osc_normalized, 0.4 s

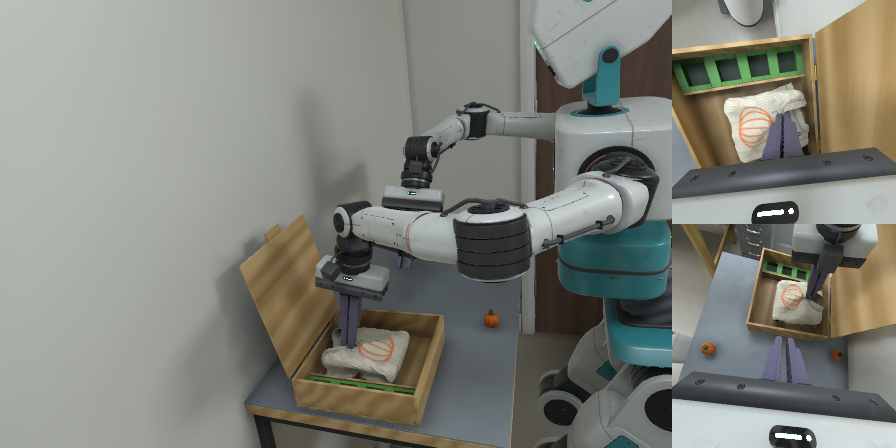R 439 165 149, 7 55 -84, 99 5 11, 9. L 505 349 67, 18 1 -98, 98 5 18, 2. Base. Camera 125 1075 609, 43 -84 -34, -90 -40 -14

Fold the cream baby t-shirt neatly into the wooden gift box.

[0.000, 0.000, 0.000, 0.000, 0.000, 0.000, 0.85, 0.059, -0.004, 0.018, 0.005, -0.083, -0.001, 0.99, 0.000, 0.000, 0.000]
